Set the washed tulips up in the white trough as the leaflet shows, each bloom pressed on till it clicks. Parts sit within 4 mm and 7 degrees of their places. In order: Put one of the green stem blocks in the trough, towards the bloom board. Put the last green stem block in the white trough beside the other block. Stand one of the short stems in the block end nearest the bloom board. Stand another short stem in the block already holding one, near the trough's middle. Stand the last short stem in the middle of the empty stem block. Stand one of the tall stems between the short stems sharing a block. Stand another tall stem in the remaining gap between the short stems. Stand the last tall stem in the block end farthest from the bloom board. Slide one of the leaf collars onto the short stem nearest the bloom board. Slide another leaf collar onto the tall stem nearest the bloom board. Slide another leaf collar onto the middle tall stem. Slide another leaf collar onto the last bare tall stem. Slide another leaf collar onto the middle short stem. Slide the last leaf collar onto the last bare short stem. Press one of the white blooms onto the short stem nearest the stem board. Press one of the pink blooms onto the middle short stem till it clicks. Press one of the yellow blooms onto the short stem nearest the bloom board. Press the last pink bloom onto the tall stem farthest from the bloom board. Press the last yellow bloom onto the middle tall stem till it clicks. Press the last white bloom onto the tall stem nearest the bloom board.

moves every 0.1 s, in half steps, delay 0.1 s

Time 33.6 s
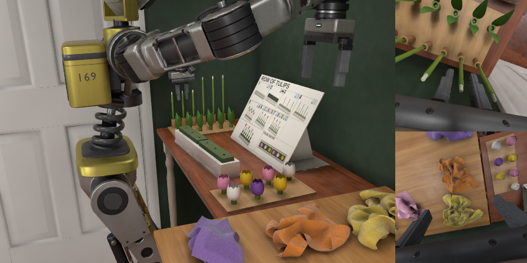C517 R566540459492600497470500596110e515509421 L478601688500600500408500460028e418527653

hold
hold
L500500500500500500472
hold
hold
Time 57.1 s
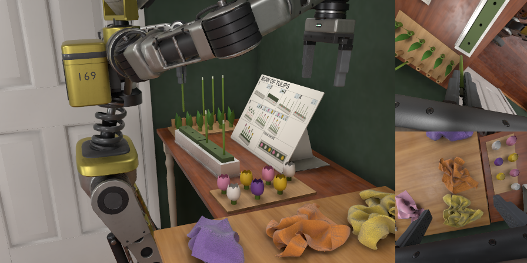C517 R566540458492600497470500596110e515509421 L482573640500600500427500431007e411525652

L533534413498482499500
L527538424498484499500
Re498500499 L516536448498488499500e545496504
L509530472498492499500
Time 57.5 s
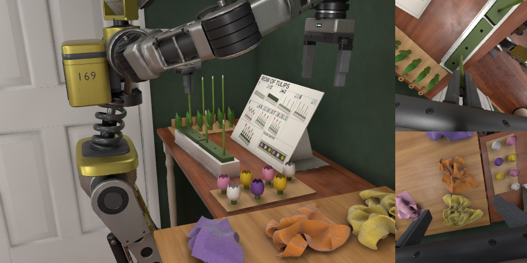C517 R566540458492600497470500596110e515509421 L489580621500600501437500422007e425525654

L505516489
L501506496500498500500
hold
hold
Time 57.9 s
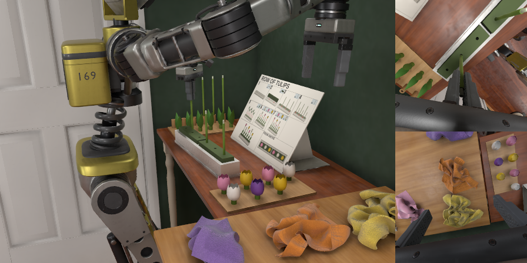C517 R566540459492600497470500596110e515508421 L490584617500600500440500420007e428525655

hold
L499502502
L499508502
L499512502
L500512500
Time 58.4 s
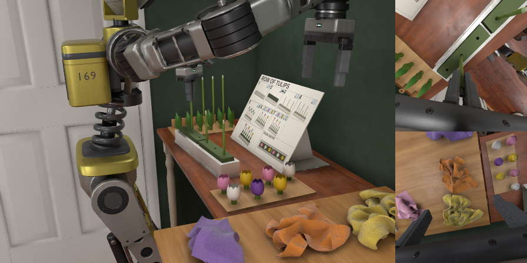C517 R566540458492600497471500596110e515508421 L490586617500600500440500420007e428525655

L500510500
L500510500
L500512500
L500510500
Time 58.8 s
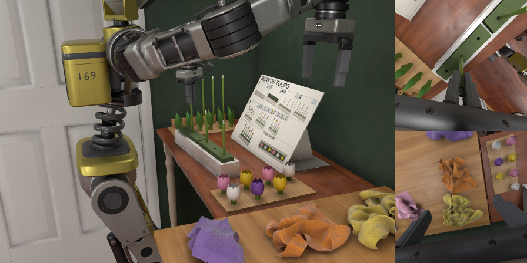C517 R566540458492600497470500596110e515508421 L490588617500600500440500420007e428525655

L500506500
hold
hold
hold
L500512500
